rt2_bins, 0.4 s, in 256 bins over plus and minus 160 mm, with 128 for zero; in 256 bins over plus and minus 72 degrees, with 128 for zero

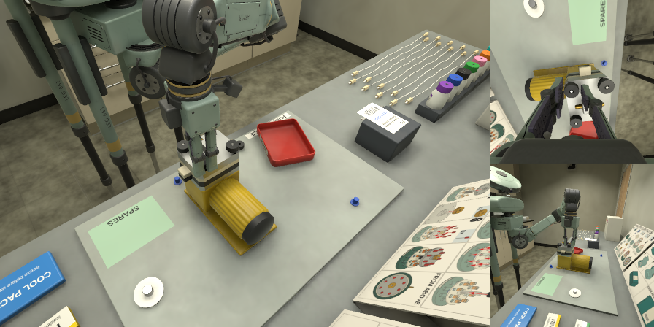R 601 -216 182, 0 0 -100, -93 37 0, 30. Base. Camera 879 -473 574, -38 56 -74, 81 58 2

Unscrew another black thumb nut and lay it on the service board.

0 128 129 128 128 128 37 191 128 128 128
